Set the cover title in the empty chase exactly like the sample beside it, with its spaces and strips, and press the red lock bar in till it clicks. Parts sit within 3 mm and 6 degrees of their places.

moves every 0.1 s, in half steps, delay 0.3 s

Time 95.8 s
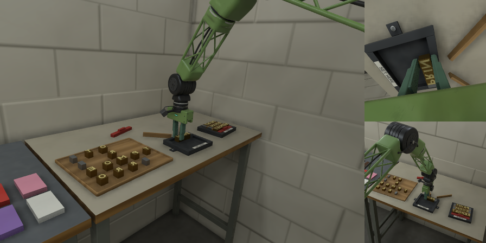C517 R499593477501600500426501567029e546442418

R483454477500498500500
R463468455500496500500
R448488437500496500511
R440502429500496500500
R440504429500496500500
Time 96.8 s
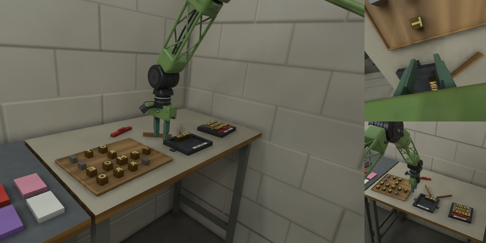C517 R478585452501600501422500563040e532433400

R478502471500498500500
R491502489
hold
R500500500
hold
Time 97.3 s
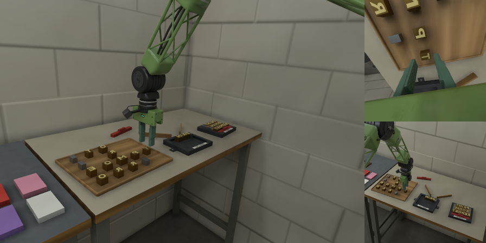C517 R470586441500600501420500560040e526433393

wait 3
R498514499500502500500
R498530499500506500500
R498536499500506500500
R500530500
R500518500
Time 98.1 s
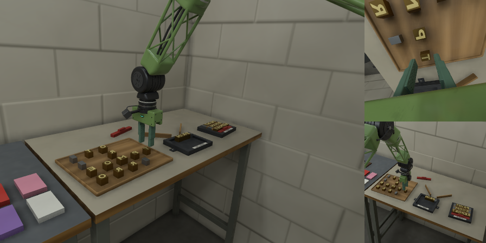C517 R469588441500600501421500562040e525436394

R500510500
hold
hold
R500500500500500500473
hold
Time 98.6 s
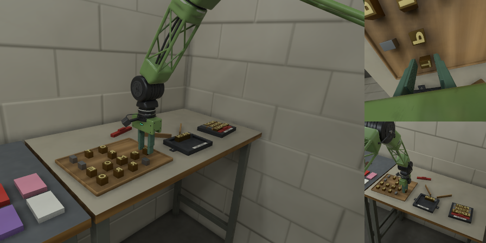C517 R469594441500600501422500563040e524439395

hold
hold
hold
hold
hold
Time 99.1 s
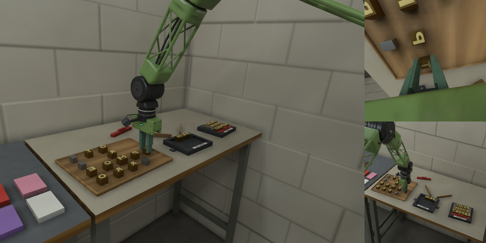C517 R469594441500600501422500563025e524439395

hold
R500486500
R501470503
R509452511500502500500
R519446524
R539462545498502499500
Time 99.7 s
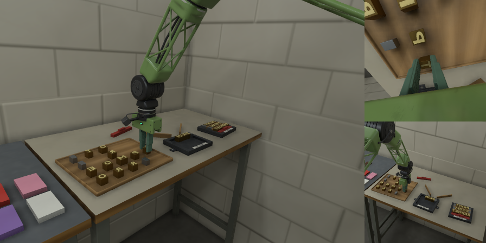C517 R469591441500600501422500563024e524437394

R557484568498504499500
R566500580
R566504578500504500500
R563504575
R558506571502502501500
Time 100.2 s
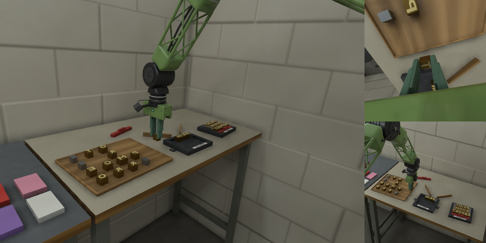C517 R481583456500600500424501565024e535432402

R544504551502502501500
R528500531500502500500
R510500514
R502500505
hold
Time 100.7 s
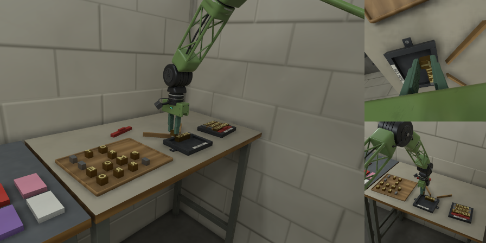C517 R495584471500600500426500567024e544434412

hold
R502512501
R502526501501500498500
R500532500
R500530500
R501524503
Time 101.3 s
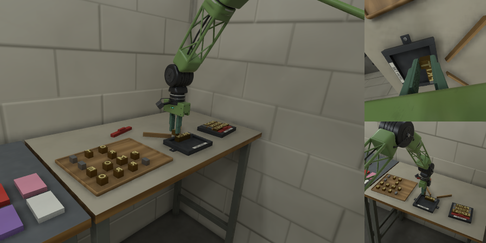C517 R495586472500600500426500567024e544437413

R501518504
R501510504
R501504503500500500510
R500502500500500500504
hold
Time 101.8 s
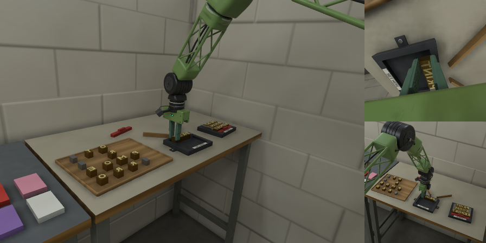C517 R495593473501600500426501567024e543441415

R500500500
hold
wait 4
R500484500
R499466497
R491454478
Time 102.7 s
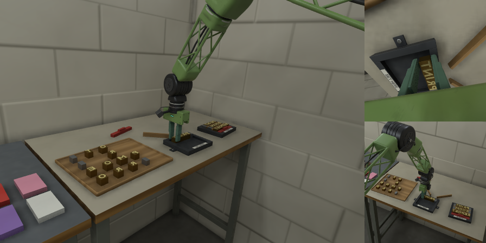C517 R495593473501600500426501567028e543442415

R481456456
R467472431500498500500
R459494412500496500512
R453504403
R454506400500498500500
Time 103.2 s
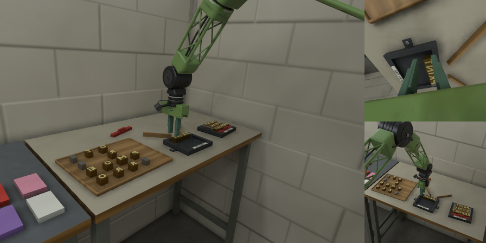C517 R492583466501600500426500567028e541432408

R456506402
R456508402498496499500
R457506405
R459504412499498502500
R470504435499498502500
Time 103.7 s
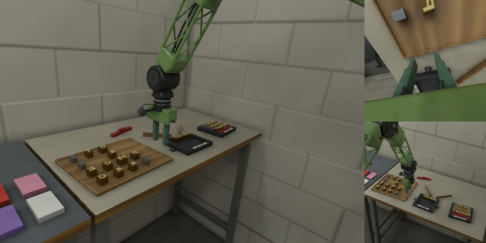C517 R480585439501600501424500565040e529427392

R482504460
R491502482
hold
hold
hold
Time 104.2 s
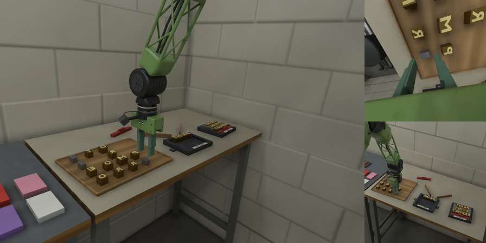C517 R472586421500600500423500563040e523426383

hold
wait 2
R500516500
R500530500
R498534499
R500528500
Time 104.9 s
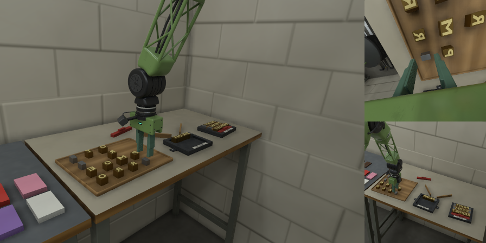C517 R471586421500600500423500563040e523426383

R500520500
R500512500
hold
hold
R499500502500500500472
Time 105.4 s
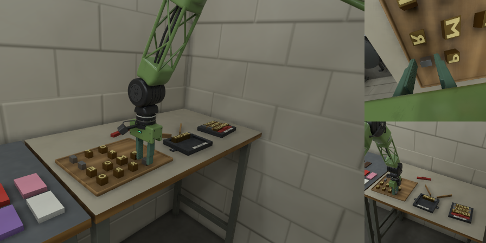C517 R471594421500600500423500563040e520432385

hold
R500500500
hold
hold
hold
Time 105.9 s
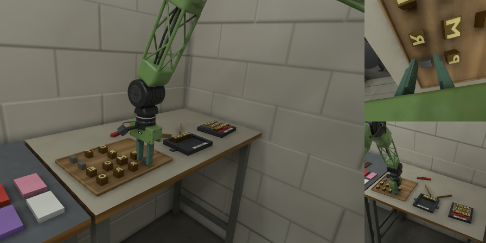C517 R471594421500600500423500563025e520432385

hold
hold
R500486500
R501470503
R506452513
R512448527
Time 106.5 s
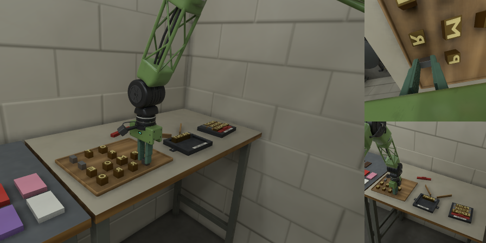C517 R471594421500600500423500563024e521431384

R523462557500502500500
R535484582
R541500595500502500500
R541502595500504500500
R540502594
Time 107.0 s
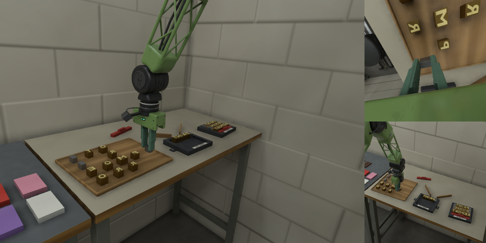C517 R475583430500600500423500564024e528425389

R539504594
R541504590501502498500
R537504583503504499500
R525504562502504501500
R516500539
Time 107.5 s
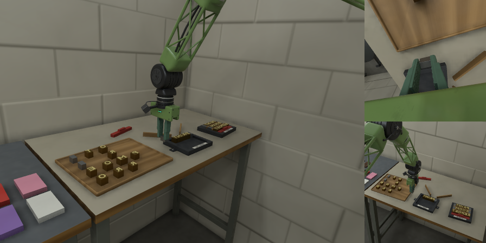C517 R487583456500600500425500566024e538432405

R509500518
hold
hold
hold
hold
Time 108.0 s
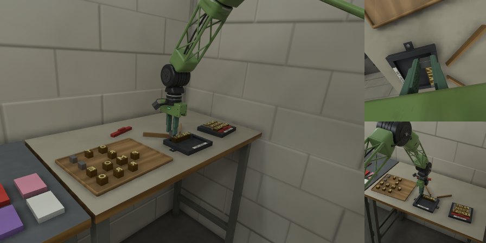C517 R492584469500600500426500567024e542434410

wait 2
R500510500
R502520501
R503524503
R504520506
R503516503
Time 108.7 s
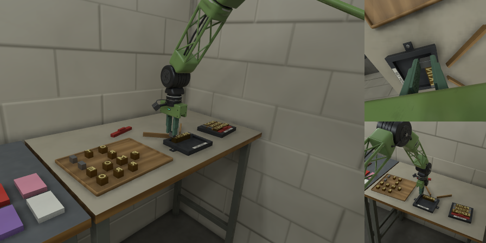C517 R492586468500600500426500567024e542436411

R499514502
R497516501
R497516501
R497512501
R500506500500500500510
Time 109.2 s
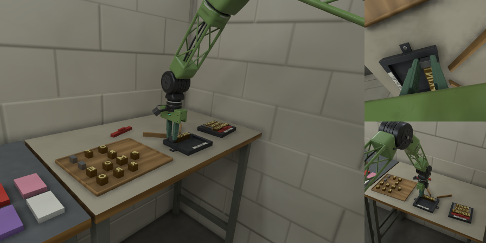C517 R492591469500600500426500567024e541440412

R500502500500500500504
hold
hold
hold
hold
